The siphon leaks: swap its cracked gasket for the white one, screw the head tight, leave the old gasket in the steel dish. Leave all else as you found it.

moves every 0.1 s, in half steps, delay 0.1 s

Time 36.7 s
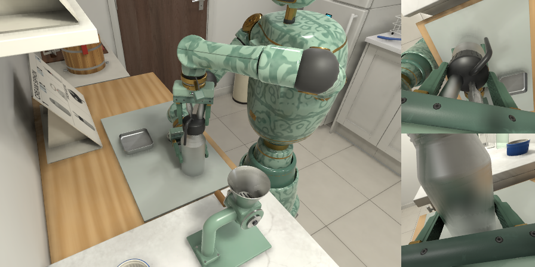C540 R495654404529517406405500470078e509647522 L494622409500600500400501508068e555559370

L524436482500490500500e532482492
L549448465500480500500
L571468447500472500500
R502496499 L584488434500466500500
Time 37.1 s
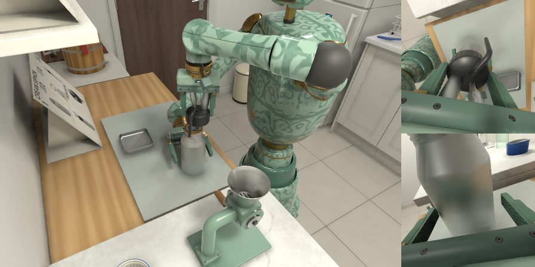C540 R495654405529517406405500470110e509647523 L499610406500600500400500501068e561555368

R499482506506502501500 L588498429500464500500
R495462515514506503500 L589500431499464498500e596542457
R491444524524510504500 L586500435501464497500e588552464
R490430530528514504500 L578500440501468497500
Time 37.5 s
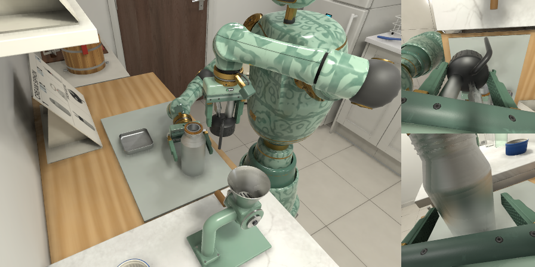C540 R495651406527522406404501472110e506644525 L516609391499600500403499476068e582561358

R491424527531514504500 L559500454499476498500
R492422521532514506500 L539500471499484498500
R494420509534516505500e459406483 L520500487
R498420497533516503500 L507500496499496498500
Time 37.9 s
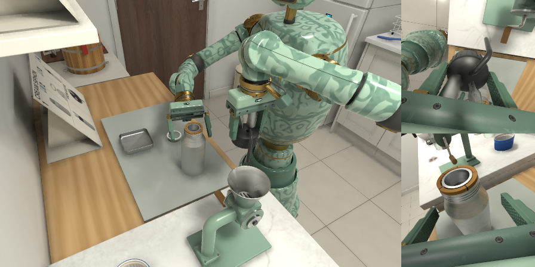C540 R493635411516543411402501483110e493628530 L529609381500600500409500458068e595570354

R504422483531514504500 L502498499
R508430479529512505500 L503498501500500500500
R507444481524510504500
R506460487515508502500 L501498502
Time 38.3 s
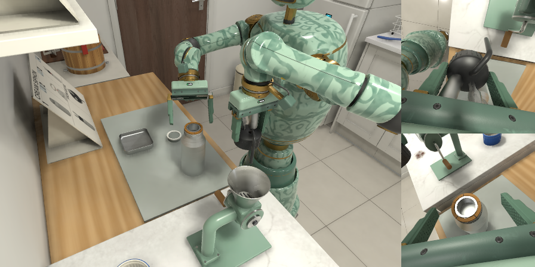C540 R493620408505562422400501494110e489607521 L530609380500600500410500457068e596571354

R503478493
hold
R500498500500500500500
hold
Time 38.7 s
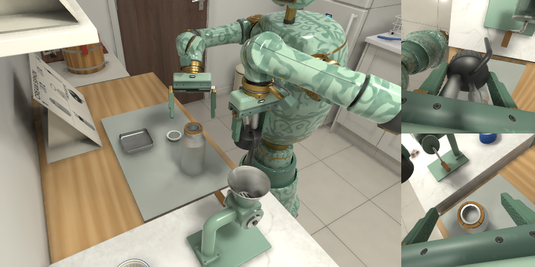C540 R494614406502568426400500497110e489599516 L530609380500600500410500457068e596571354

R503504501500500500460
R506522501500500500460
R507538500500500500464
R506542501
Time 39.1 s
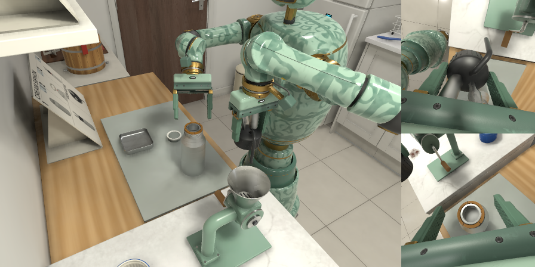C540 R495616406502568427400501498072e490600516 L530609380500600500410500457068e596571354

R503536501
R503520501
hold
hold
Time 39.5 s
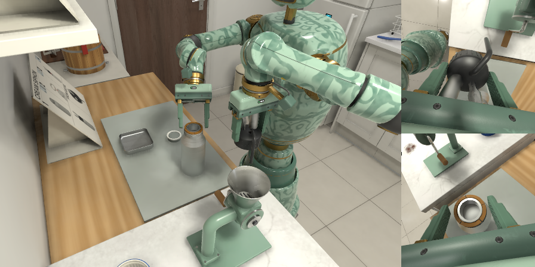C540 R495623406502568427400501498066e490604517 L530609380500600500410500457068e596571354

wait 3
R501498502
hold
R501498502
hold
hold
R501498502500500500497
hold
R501498502500500500497
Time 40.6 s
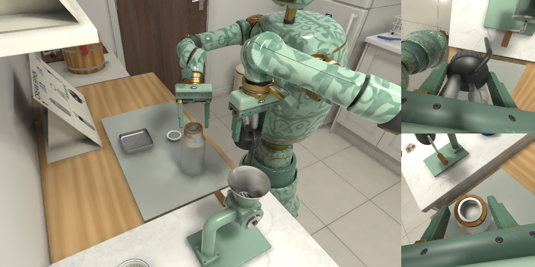C540 R495623406502568427400501498063e490604517 L530609380500600500410500457068e596571354

hold
R500500500500500500497
hold
R503500501500500500497
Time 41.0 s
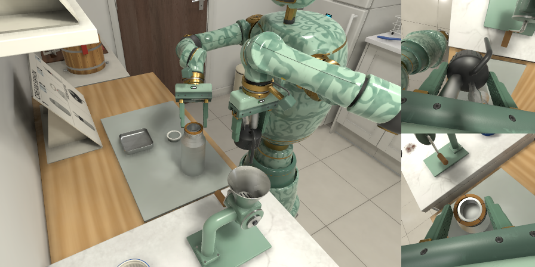C540 R495623406502568427400501498057e490604517 L530609380500600500410500457068e596571354

hold
hold
hold
R501498502501500497500
R500496500500500488500
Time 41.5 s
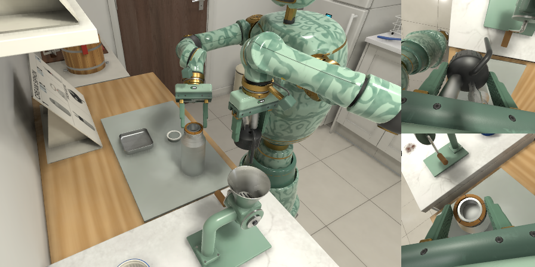C540 R495623406502568427400500498056e490604517 L530609380500600500410500457068e596571354

R500494500499500484500
R498494501499500484500
R496494500500500486500
R494496501500500488500
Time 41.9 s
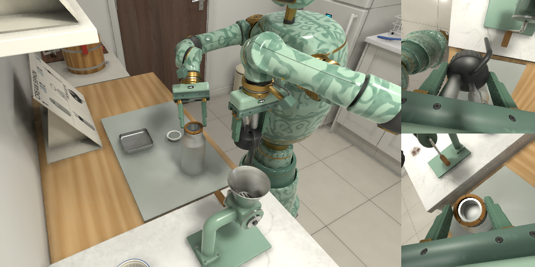C540 R495623406509567427401510498056e490605517 L530609380500600500410500457068e596571354

R494498501500500493500
hold
hold
hold
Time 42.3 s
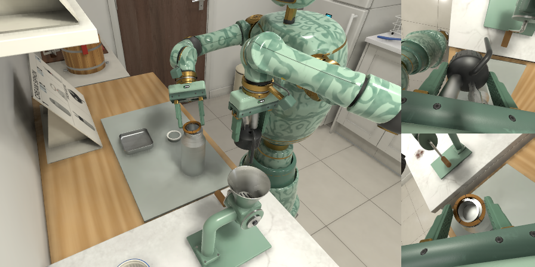C540 R493622406513567427401516497056e490606517 L530609380500600500410500457068e596571354

R500500500500500500506
R500500500
hold
hold
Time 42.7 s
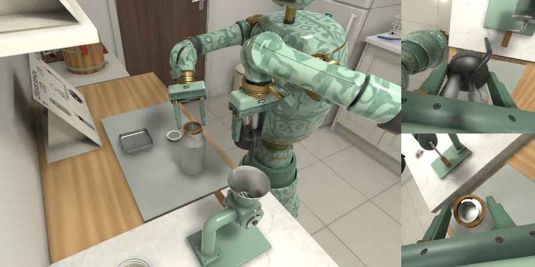C540 R493622406513567427401516498062e490606516 L530609380500600500410500457068e596571354

R503496501499500506500
R503492501500500514500
R508488502500500519500
R518486503499500522500
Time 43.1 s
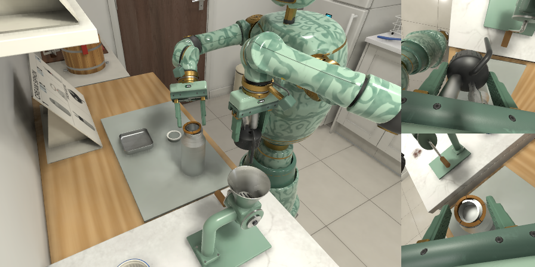C540 R494621406508568427400510498062e490605517 L530609380500600500410500457068e596571354

R525494503499500517500
R530506503
R524510501
R514506500
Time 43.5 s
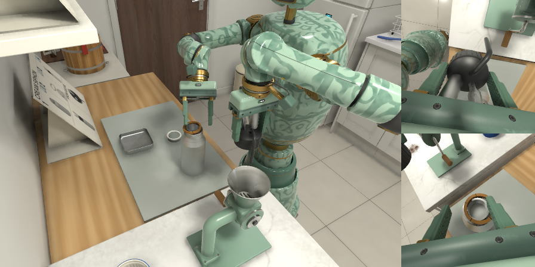C540 R499621407502568426400500498062e490603517 L530609380500600500410500457068e596571354

hold
hold
R500498500
R500498500500500500460
R501498502500500500460
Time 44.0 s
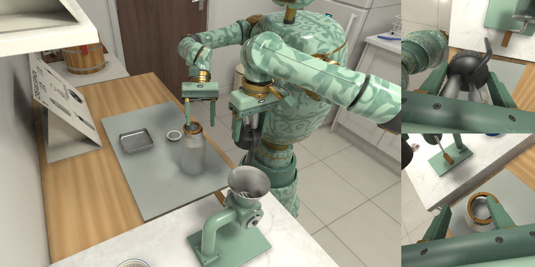C540 R500622407502568426400500498062e490603517 L530609380500600500410500457068e596571354

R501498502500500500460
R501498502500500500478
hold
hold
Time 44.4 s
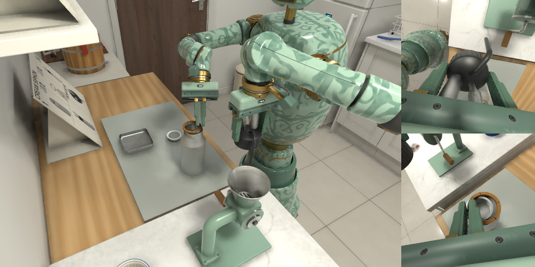C540 R500622407502568427400500498005e490603517 L530609380500600500410500457068e596571354

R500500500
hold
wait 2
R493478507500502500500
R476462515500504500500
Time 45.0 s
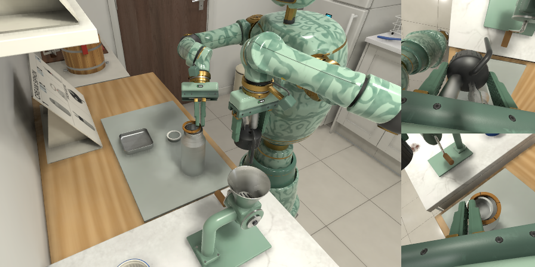C540 R500622407502568427400500498005e490603517 L530609380500600500410500457068e596571354

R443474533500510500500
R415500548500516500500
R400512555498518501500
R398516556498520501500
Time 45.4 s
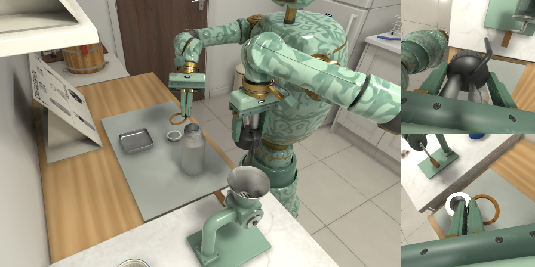C540 R486618414496568426400500506006e487601523 L530609380500600500410500457068e596571354

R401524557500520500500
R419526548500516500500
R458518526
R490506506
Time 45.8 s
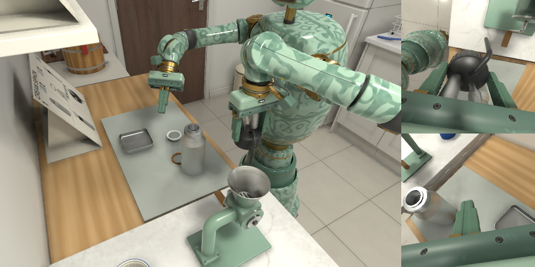C540 R467623425487567427402501518000e485604534 L530609380500600500410500457068e596571354

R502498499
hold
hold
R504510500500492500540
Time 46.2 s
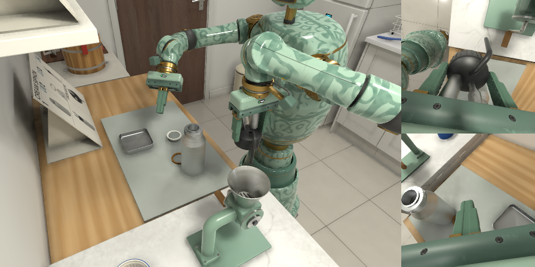C540 R467623425487567427402500518000e485604534 L530609380500600500410500457068e596571354

R509524499500484500540
R512538497500478500540
R515548498503472501533
R520554497503468501500
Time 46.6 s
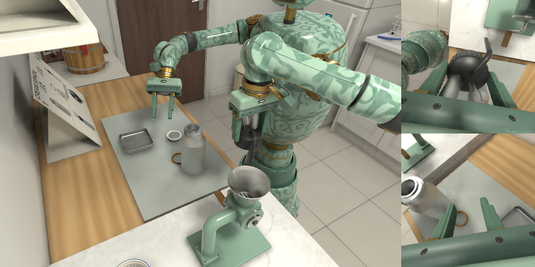C540 R469629424496568426400500506056e486607534 L530609380500600500410500457068e596571354

R523554495500466500500
R525554491500466500500
R527554490503468501500
R530554488503468501500
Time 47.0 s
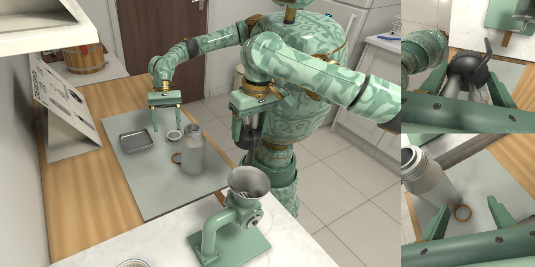C540 R473641422514569428402500481066e487613531 L530609380500600500410500457068e596571354

R534556486503466501500
R533550484501468502500
R529544487501472502500
R524534490501478502500
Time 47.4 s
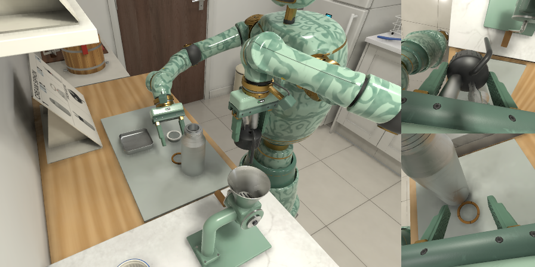C540 R480652419529570435409500459066e490617524 L530609380500600500410500457068e596571354

R516524492501486502500
R508512497500494500500
hold
hold
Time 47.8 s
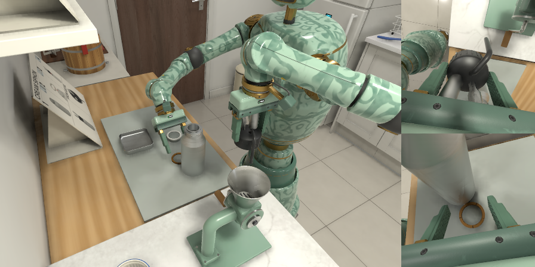C540 R483657418535570438413500451066e492618519 L530609380500600500410500457068e596571354

hold
R516514511500500500460
R530528519
R530534519
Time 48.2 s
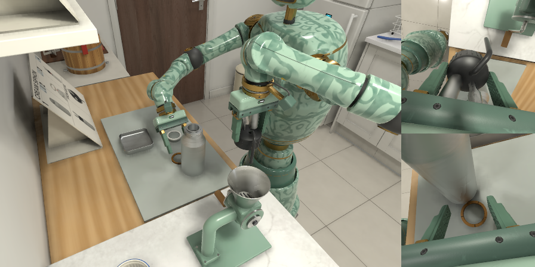C540 R485659419535570438413500451049e492619520 L530609380500600500410500457068e596571354

R522532512
R511534507
R504530502
R501518502
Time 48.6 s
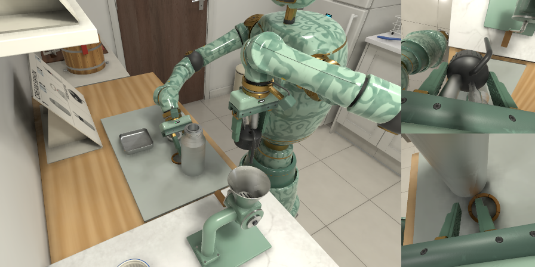C540 R488667421535570438413500451026e493624524 L530609380500600500410500457068e596571354

hold
hold
hold
R500498500501500502474
hold
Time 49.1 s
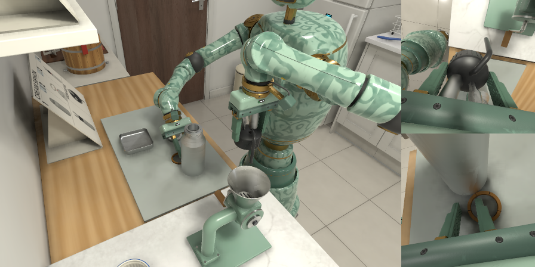C540 R488668421535570438413500451026e493625524 L530609380500600500410500457068e596571354

hold
hold
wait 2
R498474508
R491446515
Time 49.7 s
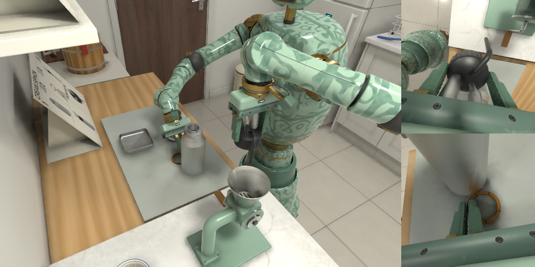C540 R488668421534571438413500451005e493625524 L530609380500600500410500457068e596571354

R474428523499508498500
R460430527499518498500
R448454525499528498500
R440482521497534499500
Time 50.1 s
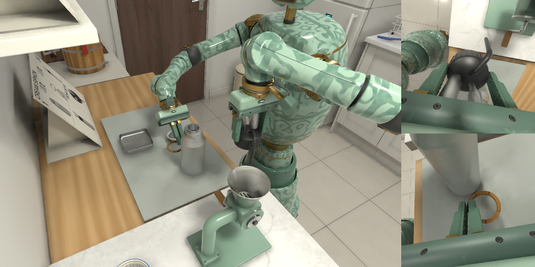C540 R483655426531570436410500457005e489619530 L530609380500600500410500457068e596571354

R435500517497538499500
R435504517498538501500
R435506517498538501500
R436506518498540501500e503512520
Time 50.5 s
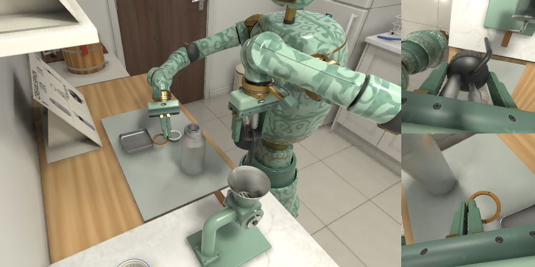C540 R470653430513569429402500482005e488619537 L530609380500600500410500457068e596571354

R434506520498540501500
R434504520498538501500
R436504518498538501500
R441504518498536501500
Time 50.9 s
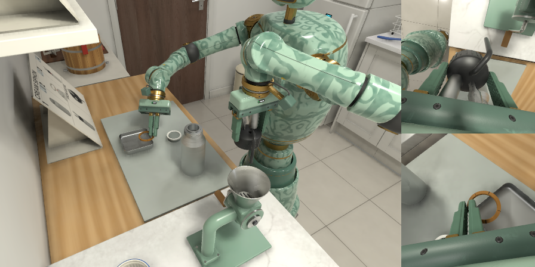C540 R455655433492568427401500510005e489621540 L530609380500600500410500457068e596571354

R454504517498528501500
R468502513498520501500
R484500505
R496500500500504500500
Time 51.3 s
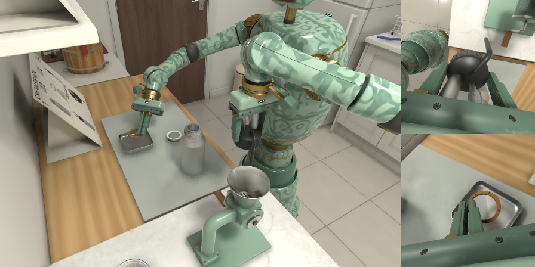C540 R445655437477567429405500531005e489622541 L530609380500600500410500457068e596571354

hold
hold
R499514503504500500500
R496530505508500497500
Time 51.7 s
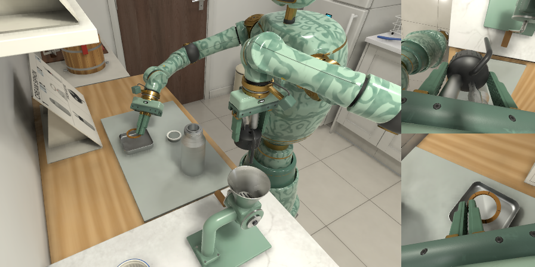C540 R444656437476567430405500533005e489622541 L530609380500600500410500457068e596571354

R498534504
R499532503
R501530502
R501526502
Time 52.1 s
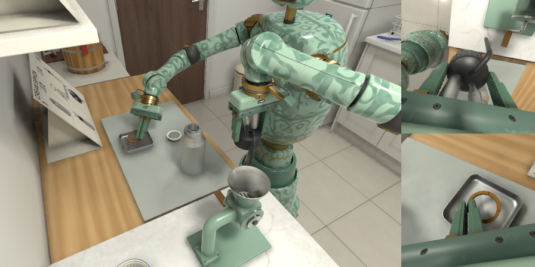C540 R444662437477570432405500533005e490623539 L530609380500600500410500457068e596571354

R503516501
hold
R500498500
hold
